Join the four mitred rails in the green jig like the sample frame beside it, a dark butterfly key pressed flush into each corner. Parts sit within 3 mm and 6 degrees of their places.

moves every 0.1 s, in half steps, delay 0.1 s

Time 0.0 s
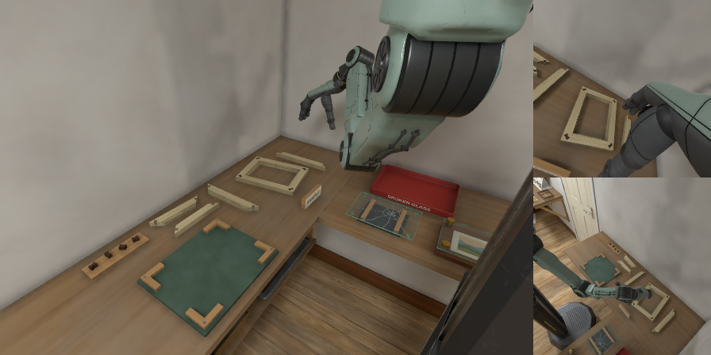C532 R552595509500600500427500569115t519487648i527625649m505626650r484626645e566583419

hold
Rm500498500
Ri497500500m500477498r500488501
Ri495500500m501448482r500451492
Ri493500499m502436455r502430465
Rm502454450r503441438
Rm502480465r504473445
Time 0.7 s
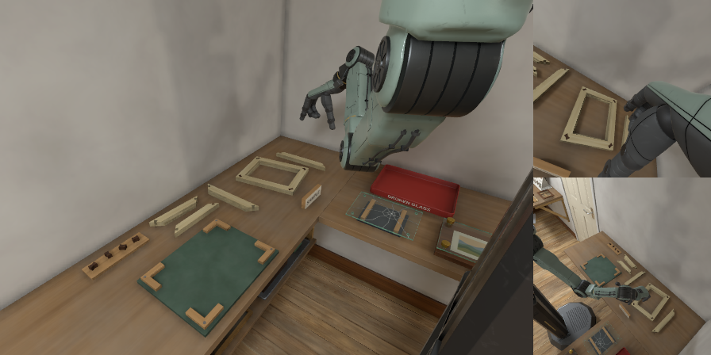C532 R552595509500600500427500569086t519487647i521622649m506562618r484562624e566583419

Rm501496486
Rm500498492r500500491
Ri500501500m500500494
R500502500t500503501i500497500
R502504501500502500500t500507501i500494500
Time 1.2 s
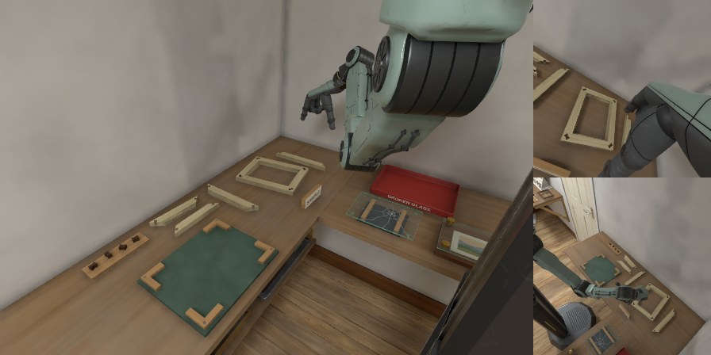C532 R552595509500600500427500569081t520487648i520621650m508552590r487548580e566583419

R502506504500504500500t500510501i500491500
R502506504500504500500t500511500i500490500
R502504501500504500500t500510500i500490500
Rt500510500i500490500
R500500500t500511500i500490500
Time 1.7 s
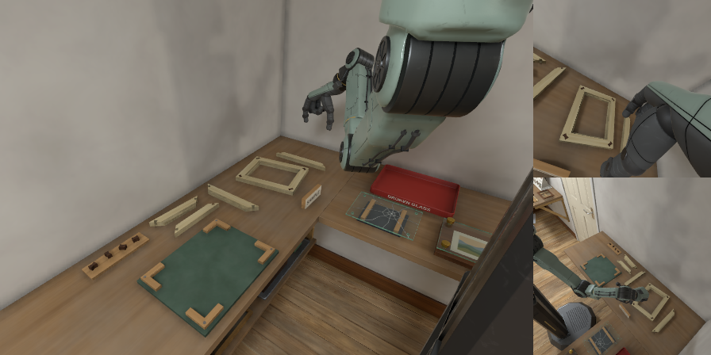C532 R552597510500600500430500571058t520502649i520606650m508553590r487548580e566583419

Rt500511500i500490500
Rt500511500i500495500
Rt500499500i500499500 B503500500
Rt500507499i500490499m500500499r500500499 B512500500
Rt500499500i500499500m500499500r499500500 B525500500
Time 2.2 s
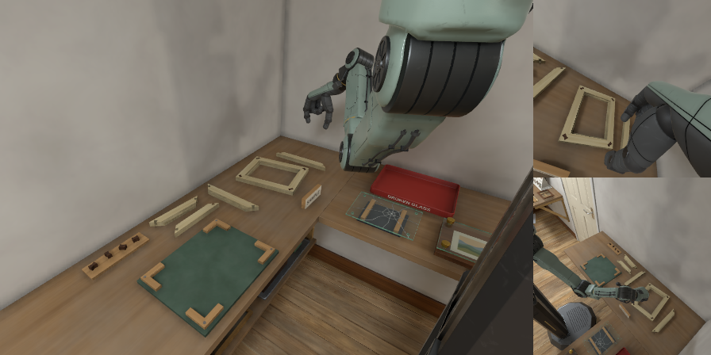C532 R552596510500600500430500571041t520514649i520596650m508553590r487548580e566583419

Rt500504500i499500500r500500501 B537500500
Rm500500501r500500501 B546500500
Ri500501500 B550500499
B549500499
B544500499
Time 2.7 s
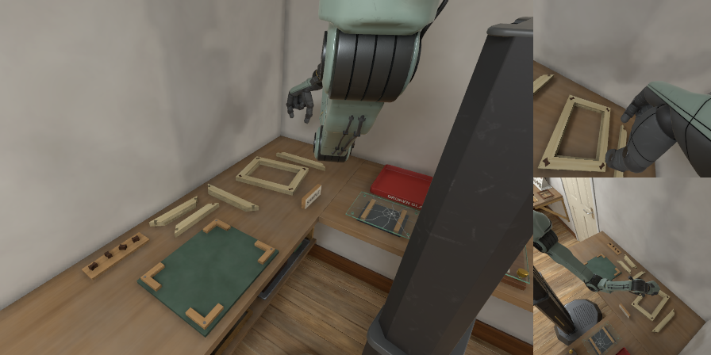C532 R535597527500600500430500571036t520518649i519594650m508552590r487548580e550583433

B535500500
B523500500
hold
hold
hold
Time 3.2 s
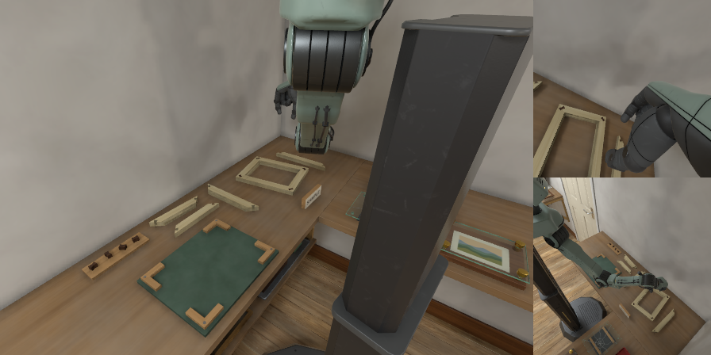C532 R525597536500600500430501571036t520518649i520594650m508552590r487548580e539583445

hold
hold
hold
R499500502
hold
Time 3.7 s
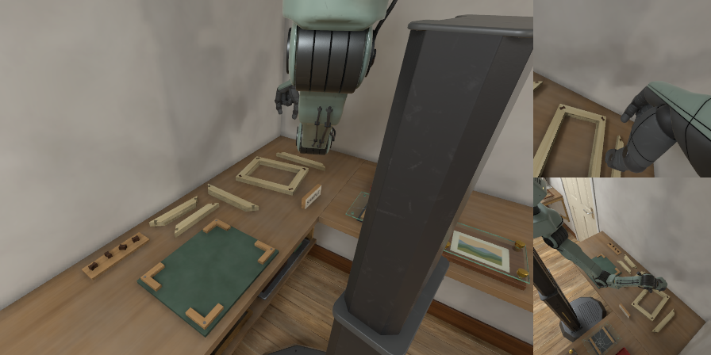C532 R525597536500600500430500571036t520518649i520594650m508552590r487548580e539583444

Re501506506
Re502512508
R497498501e501514510
Re502514511
Re501516513
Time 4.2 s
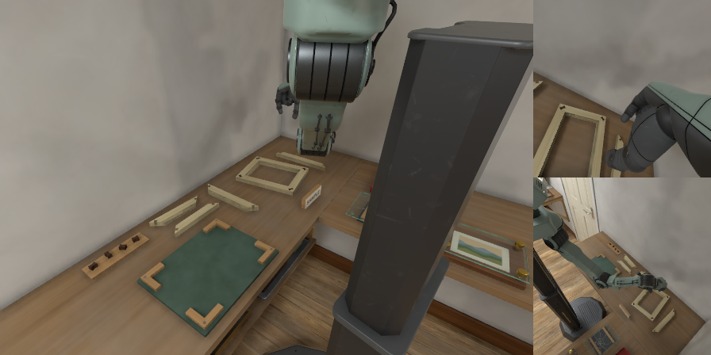C532 R526596535500600500430500571036t520518649i520594650m508552590r487548580e539585446

Re503518514
Re502518516
Re502520516
Re503520517
Re503520517
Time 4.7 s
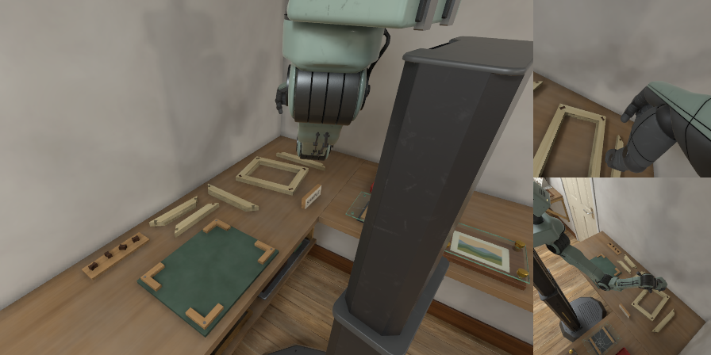C532 R526596535500600500430500571036t520518649i520594650m508552590r487548580e540591449

Re503518517
Re503518517
R500500500e503518517
Re502516516
Re503514514
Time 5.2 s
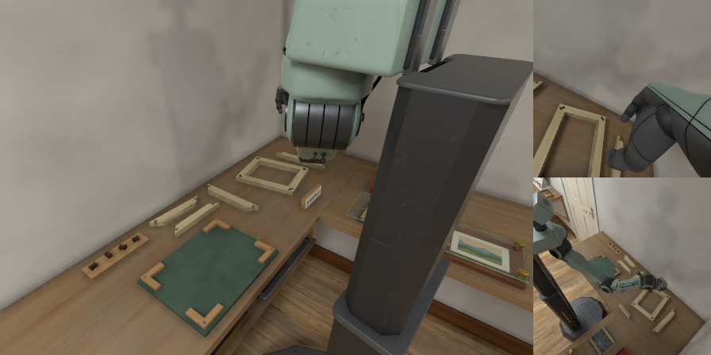C532 R526596535500600500430500571036t520518649i520594650m508552590r487548580e541596454

R500500500e502512511
Re501512510
Re502510508
hold
Re501504503
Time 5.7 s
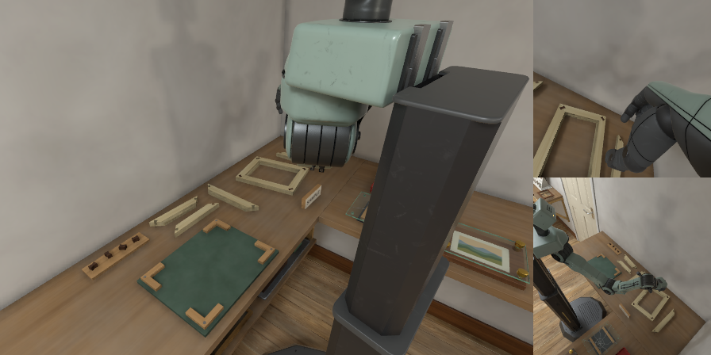C532 R526596535500600500430500571036t520518649i520594650m508552590r487548580e541599457

hold
hold
hold
hold
R508524513500514500500
R518550527500530500500
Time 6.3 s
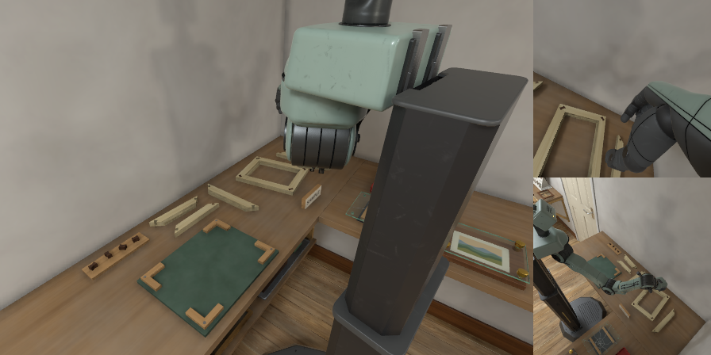C532 R526596535500600500430500571036t520518649i520594650m508552590r487548580e541600458

R528574540500546500500
R533588551500556500500
R536596555501560498500
R538598554502562497500
R538596554502562497500
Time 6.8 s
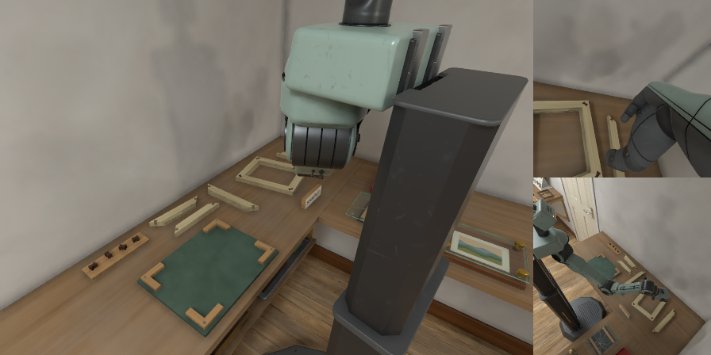C532 R533616547499600499466501594036t520518649i520594650m508552590r487548580e539609452

R537596556503562499500
R537596556503562499500
R537594553502560497500
R532580545503552495500
R525566538504542498500
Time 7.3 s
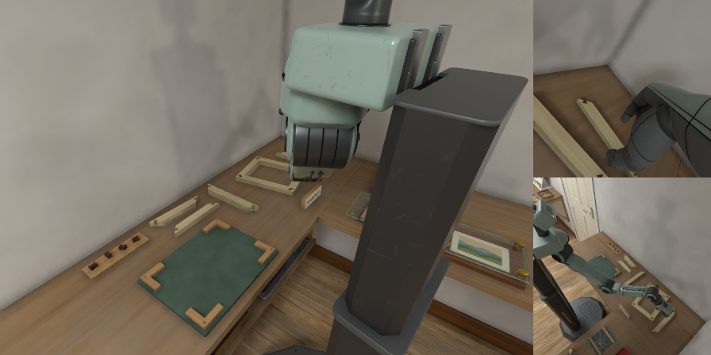C532 R544643562499600498524502597036t520518649i520594650m508552590r487548580e534611451

R523556534504538498500
R520548528502532497500
R515536522501524498500
R507520514503514499500
hold
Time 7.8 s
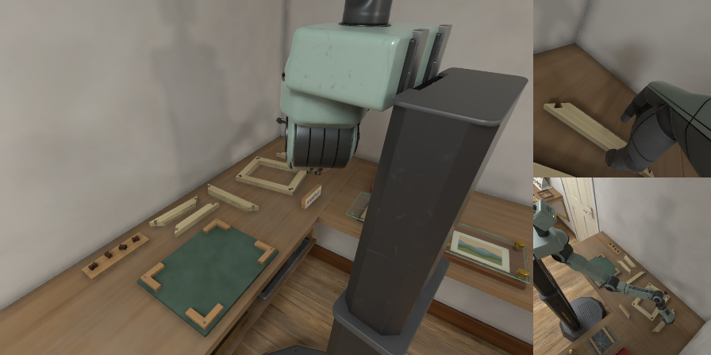C532 R550658570499600499554501584036t520518649i520594650m508552590r487548580e532602457

hold
hold
R499530502t500502500i500498500
R497558505501498498500t500505500i500495500
R496556502
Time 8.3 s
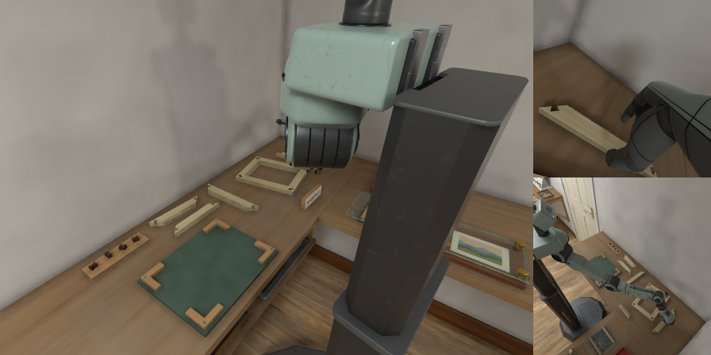C532 R550661571500600500556500583036t520518649i520594650m508552590r487548580e532601458

R500536500t500504500i500495500
R501520498t500504500i500495500
R500508500i500495500
R500502500t500504500i500495500
Rt500504500i500495500
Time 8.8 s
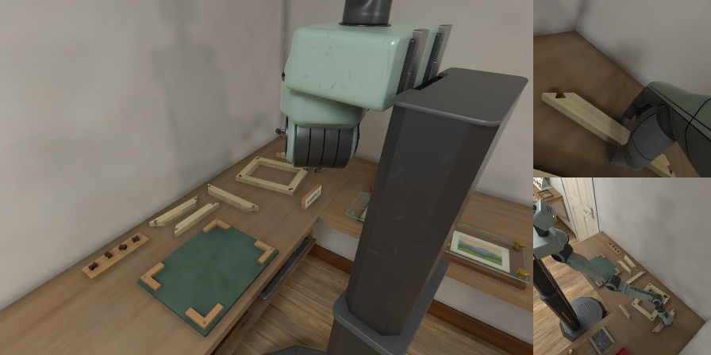C532 R550671572500600500555499583025t520525649i520586650m508552590r487548580e532599459

Rt499504500i500495500
Rt499504500i500495500
Rt500502499i500497499r500500499
Rt501507498i501493498m500500498r500500498
Rt501512497i502488497m500499496r500500496
Rt501514497i502487497
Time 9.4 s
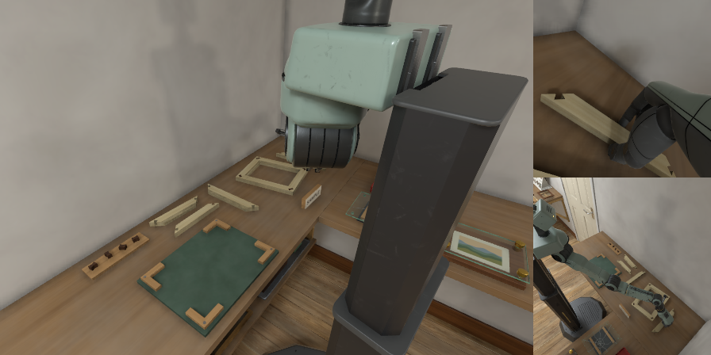C532 R550671572500600500555499583020t520528648i520581650m508552590r487548579e532599459

R500498500i502487497m500500496r500500496
R500496500m500500496r500500497
R499488502m500500496r500500497
R500480500m500500496r500501497
R498462499
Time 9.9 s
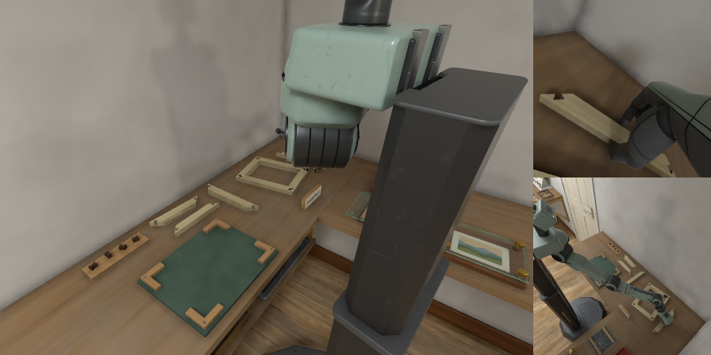C532 R550670572501600500555499583018t520529648i521581650m508552583r487548574e532599459

R498448499m500500496r500501497
R500440500
R500446500m500501497r500501497
R500468500
R500488500
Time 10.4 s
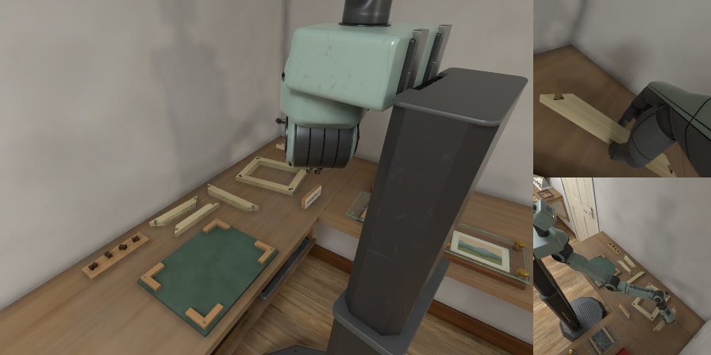C532 R550657572501600501555499583019t520529648i521581650m508552578r487550570e532601458

Rt502514498m500501498r500501499
hold
hold
R500490500e500492500
R500474500e500476500
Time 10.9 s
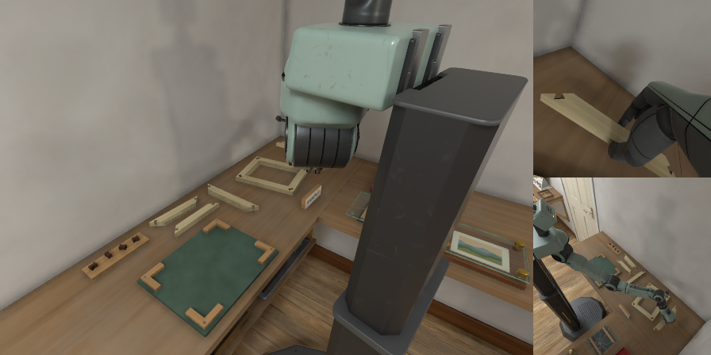C532 R550655572501600500555499583019t520529649i521581650m508554575r486551568e532601458

R500458500e500462500
R498450499e500456500
R499448497e500456500
R500450500e500456500
R500458500e502458501
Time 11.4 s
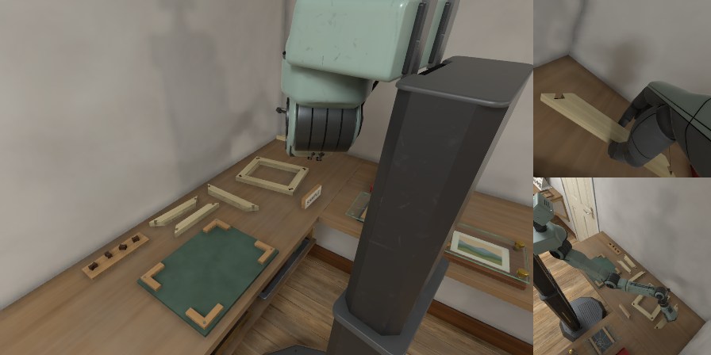C532 R550644572501600501555499583019t520529649i521581650m508554575r486551568e532591458

R500466500e500460500
R499476497e500462500
Re500482500
R500498500
hold
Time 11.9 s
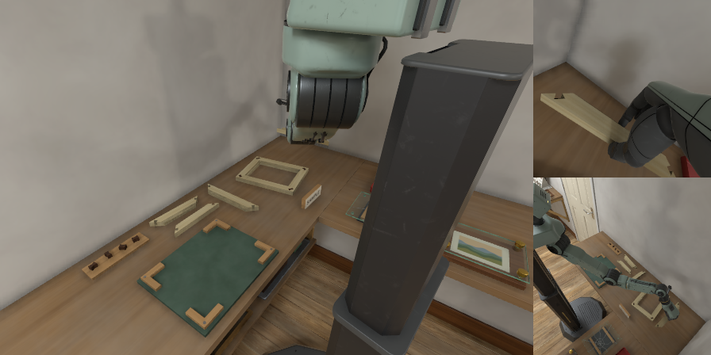C532 R550636572501600500555499583019t520529649i521581650m508554575r486551568e532582458

hold
hold
R481502478500492500500
R462506456500486500500
R450510441500482500500
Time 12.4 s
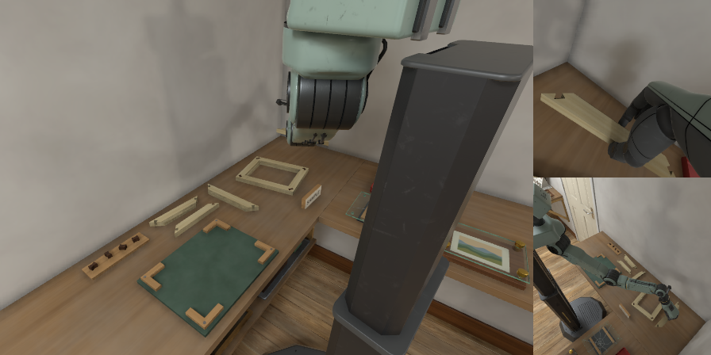C532 R548636570500600500553499585019t520529649i521581650m508554575r486551568e531585456

R445508438500480500500
R441512433497478501500
R434514423497476501500
R426516413499472502500
R421516409499470502500
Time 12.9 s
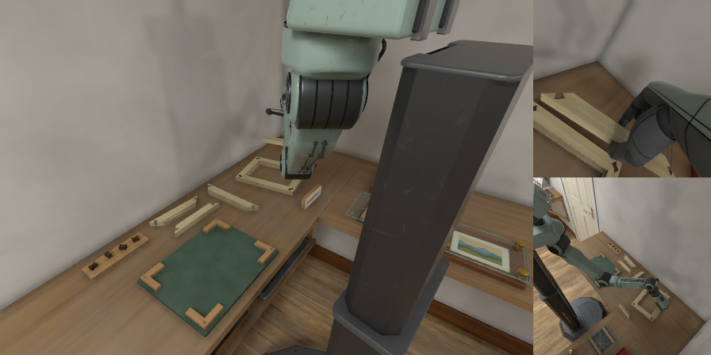C532 R533639552501600501536499593019t520529649i521581650m508554575r486551568e527605439

R421514409497470501500
R421516409497472501500
R421516409497472501500
R423516410497470501500
R424516409497470501500
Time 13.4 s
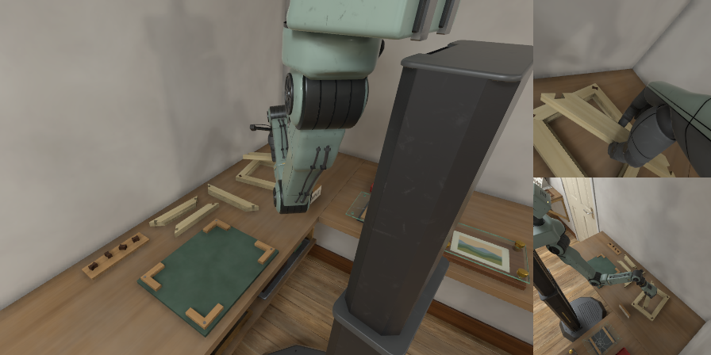C532 R512644528501600501509499600019t520529649i521581650m508554575r486551568e522620418

R422516408499470502500
R421516409499470502500
R423516410497472501500
R421516409497472501500
R421516409497470501500
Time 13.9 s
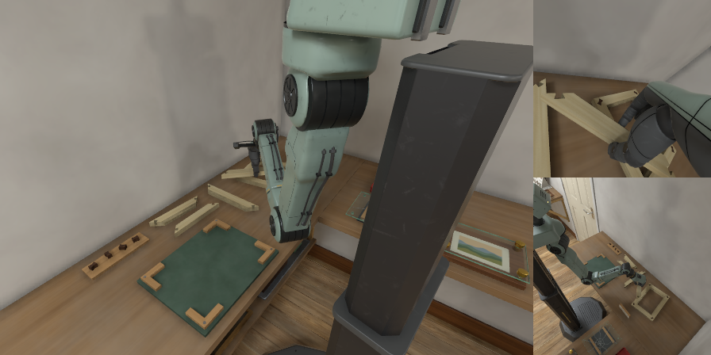C532 R491648503501600501482499598019t520529649i521581650m508554575r486551568e520628398

R423516410499470502500
R423516410499470502500
R421516409497470501500
R421514409497470501500
R423514410499470502500
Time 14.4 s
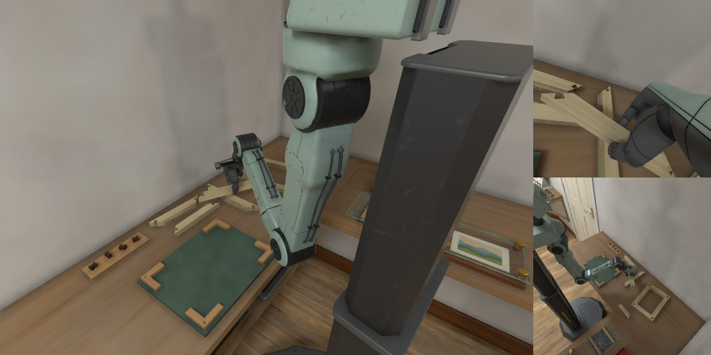C532 R469652478501600501455500589019t520529649i521581650m508554575r486551568e521631383

R424510409499470502500
R422504408499472502500
R421500409499472502500
R423502410497470501500
R425508414497472501500
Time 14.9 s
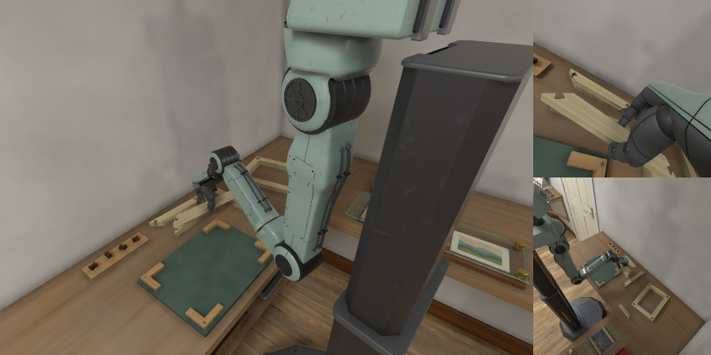C532 R448654453501600502433499574019t520529649i521581650m508554575r486551568e523632374

R434514423498476503500
R453522445498482503500
R472526467499488502500
R487516484
hold
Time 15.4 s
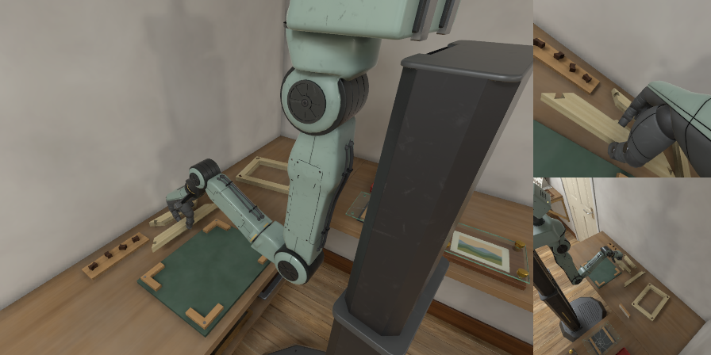C532 R433659436501600501420500559019t520529649i521581650m508554575r486551568e524632373

R500500500
hold
B499500500
B493500500
B482500500
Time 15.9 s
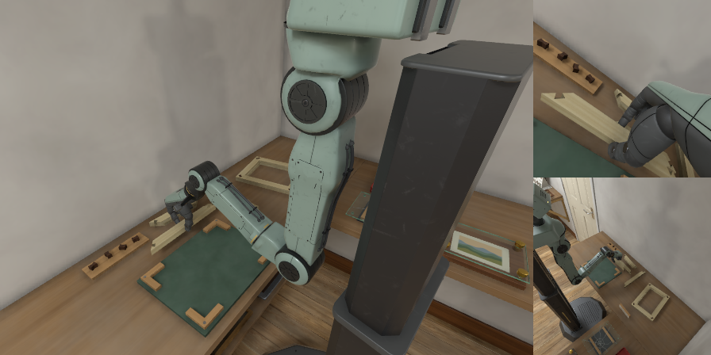C532 R432660435500600501419499559019t520529649i521581650m508554575r486551568e524632372

B471500500
B462500500
B455500501
B449500501
B445500501
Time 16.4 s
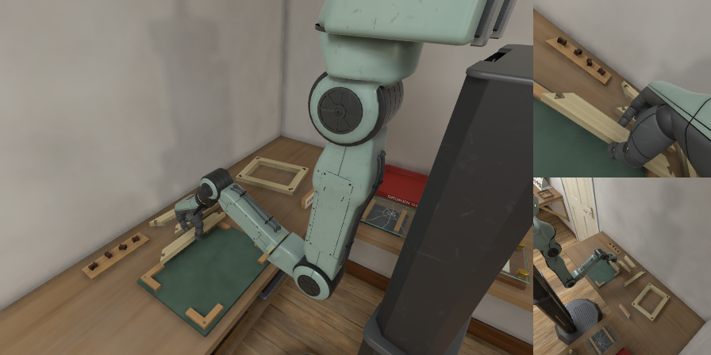C532 R445660423500600501419500559019t520529649i521581650m508554575r486551568e537632361

B443500501
B443500501
B446500500
B450500500
B457500500
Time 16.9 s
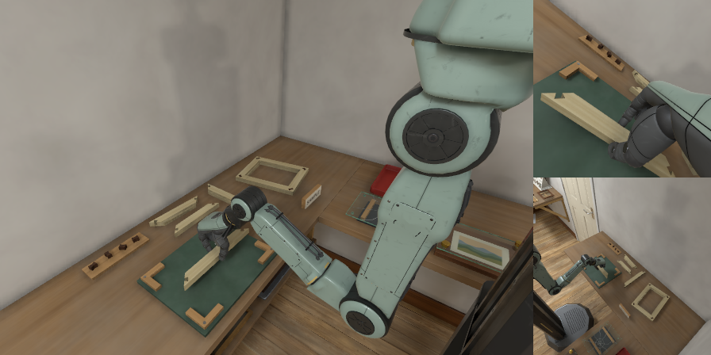C532 R467659402500600501419499559019t520529649i521581650m508554575r486551568e559632339

B465500501
B475500501
R498502503498500499500 B485500500
R498502503
hold
